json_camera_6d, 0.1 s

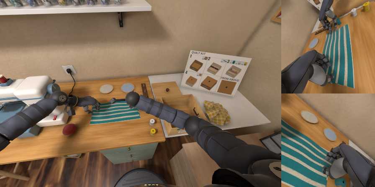R -67 78 728, -1 66 75, -12 -75 66, 22, tips 15 29 124, 21 65 126, 4 66 126, -12 67 122, -28 69 109. L -306 114 695, 1 67 75, -78 47 -41, 24, tips 15 -27 124, 21 -67 125, 4 -66 125, -12 -67 121, -28 -69 109. Base. Head -8 48. Camera 656, 0 -67 -74
{"right": {"position": [-0.067, 0.078, 0.728], "rotation": [-0.993, 0.086, -0.085, -0.120, -0.745, 0.656], "gripper": 0.022, "thumb": [0.015, 0.029, 0.124], "index": [0.021, 0.065, 0.126], "middle": [0.004, 0.066, 0.126], "ring": [-0.012, 0.067, 0.122], "little": [-0.028, 0.069, 0.109]}, "left": {"position": [-0.306, 0.114, 0.695], "rotation": [0.622, 0.580, -0.526, -0.783, 0.468, -0.410], "gripper": 0.024, "thumb": [0.015, -0.027, 0.124], "index": [0.021, -0.067, 0.125], "middle": [0.004, -0.066, 0.125], "ring": [-0.012, -0.067, 0.121], "little": [-0.028, -0.069, 0.109]}, "base": [0.000, 0.000, 0.000], "head": [-0.139, 0.836]}

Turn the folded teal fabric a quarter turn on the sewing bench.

{"right": {"position": [-0.066, 0.083, 0.738], "rotation": [-0.992, 0.092, -0.090, -0.129, -0.745, 0.655], "gripper": 0.024, "thumb": [0.015, 0.027, 0.124], "index": [0.021, 0.066, 0.126], "middle": [0.004, 0.066, 0.125], "ring": [-0.012, 0.067, 0.122], "little": [-0.028, 0.070, 0.109]}, "left": {"position": [-0.306, 0.118, 0.707], "rotation": [0.619, 0.582, -0.528, -0.786, 0.465, -0.408], "gripper": 0.024, "thumb": [0.015, -0.027, 0.124], "index": [0.021, -0.066, 0.125], "middle": [0.004, -0.066, 0.125], "ring": [-0.012, -0.067, 0.121], "little": [-0.028, -0.068, 0.109]}, "base": [0.000, 0.000, 0.000], "head": [-0.138, 0.836]}
